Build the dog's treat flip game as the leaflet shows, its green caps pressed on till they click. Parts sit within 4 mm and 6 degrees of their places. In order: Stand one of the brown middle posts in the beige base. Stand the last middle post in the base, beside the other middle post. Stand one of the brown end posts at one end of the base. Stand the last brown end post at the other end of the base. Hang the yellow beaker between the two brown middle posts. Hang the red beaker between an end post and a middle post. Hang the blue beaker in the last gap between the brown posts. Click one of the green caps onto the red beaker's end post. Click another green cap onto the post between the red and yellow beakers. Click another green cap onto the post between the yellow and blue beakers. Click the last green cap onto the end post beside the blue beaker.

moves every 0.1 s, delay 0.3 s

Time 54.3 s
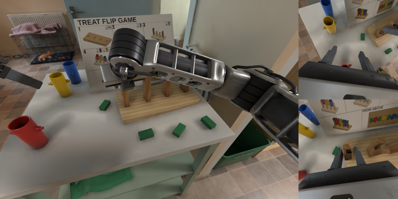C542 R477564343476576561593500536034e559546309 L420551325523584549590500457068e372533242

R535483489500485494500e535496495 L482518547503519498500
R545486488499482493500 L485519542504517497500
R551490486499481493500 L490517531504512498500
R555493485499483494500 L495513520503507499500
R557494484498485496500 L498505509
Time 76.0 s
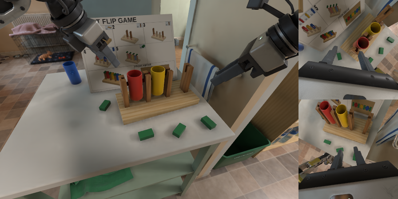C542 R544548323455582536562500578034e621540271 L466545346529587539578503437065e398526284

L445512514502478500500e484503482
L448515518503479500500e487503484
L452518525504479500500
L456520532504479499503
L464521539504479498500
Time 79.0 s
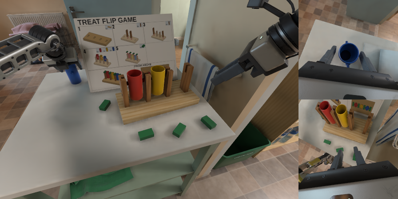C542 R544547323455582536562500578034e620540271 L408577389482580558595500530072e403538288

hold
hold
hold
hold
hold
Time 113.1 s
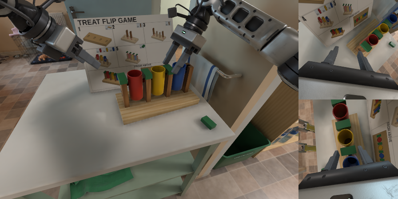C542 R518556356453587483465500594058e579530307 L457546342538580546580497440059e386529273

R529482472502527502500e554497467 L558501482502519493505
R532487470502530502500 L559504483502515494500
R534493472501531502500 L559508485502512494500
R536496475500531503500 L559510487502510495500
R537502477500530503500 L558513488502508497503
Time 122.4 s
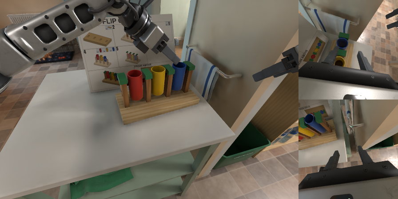C542 R578548327482582555595500531058e629529244 L516544348567569526535501406059e424529298

L454503466497491505500
L453505466497489505500
L453508468496486505500
L456509472496484505500e468494468
L461509476496484505500e475492471
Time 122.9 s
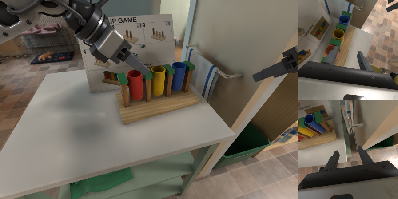C542 R578548327482582555595500531058e629529244 L492543329558575531547500412059e400527286

L471507483497488504500
L482505489497492503500
L491503495498495502500
hold
hold
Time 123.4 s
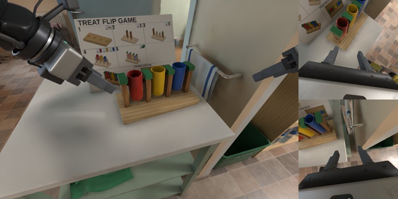C542 R578548327482582555595500531058e629529244 L472547317543581540568500426059e385525271

hold
hold
hold
hold
hold
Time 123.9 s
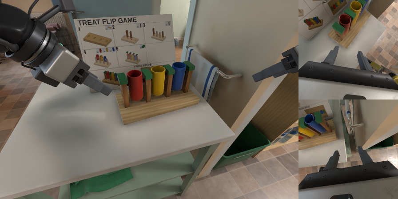C542 R578548327482582555595500531058e629529244 L471548316541582540570500429059e384525269

hold
hold
hold
hold
hold
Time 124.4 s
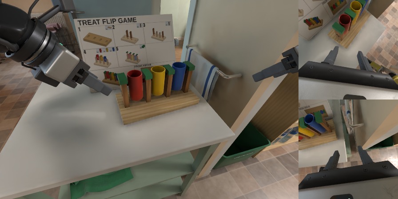C542 R578548327482582555595500531058e629529244 L471548316541582540570500429059e384525269

done
